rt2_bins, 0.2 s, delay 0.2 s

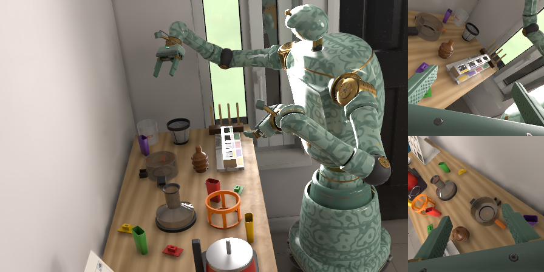R 650 -281 372, 53 59 -61, 64 -75 -17, 74. L 446 202 311, 17 -91 -38, -86 -33 39, 110. Base. Camera 995 1580 1040, -22 -86 -46, -95 30 -10

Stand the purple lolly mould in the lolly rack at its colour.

0 141 114 97 120 131 115 83 128 128 128 128 128 128 0 128 128 128
